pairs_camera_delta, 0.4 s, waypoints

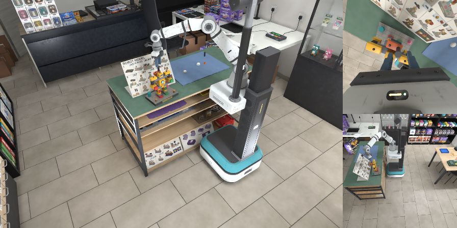R -101 -386 1743, 4 75 66, 36 -63 69, 39. Base. Camera 1120, -4 -76 -65

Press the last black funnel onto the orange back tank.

position x=+93 y=-110 z=+89 rotation rx=+0.0 ry=+2.4 rz=+1.7 | base forward=+0 left=+0 turn_left=+0.0
